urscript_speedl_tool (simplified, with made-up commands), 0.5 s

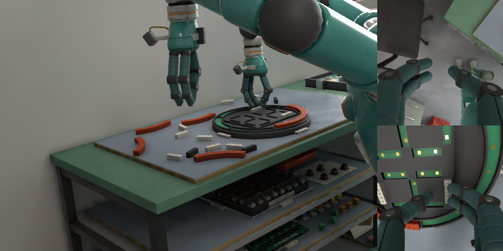R 186 396 1589, 4 100 -5, -63 7 77, 21, tips 0 -19 145, 12 19 147, -12 19 147. L -21 224 1001, -2 100 -5, 34 5 94, 24, tips 0 21 145, 12 -20 146, -12 -20 146. Base. Camera 463, -2 27 96, 100 9 0

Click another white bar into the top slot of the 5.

right: speedl(in_tool([0.000, 0.000, -0.004, 0.00, 0.00, 0.00]), a=5)
right: rq_move(213)
right: set_thumb([0.000, 0.000, 0.000])
right: set_index([0.000, -0.013, -0.005])
right: set_middle([0.000, -0.017, -0.006])
left: speedl(in_tool([-0.001, 0.000, 0.001, 0.00, 0.00, 0.00]), a=5)
left: rq_move(208)
left: set_thumb([0.000, 0.000, 0.000])
left: set_index([0.000, 0.000, 0.000])
left: set_middle([0.000, 0.000, 0.000])
set_base([0.000, 0.000, 0.000])
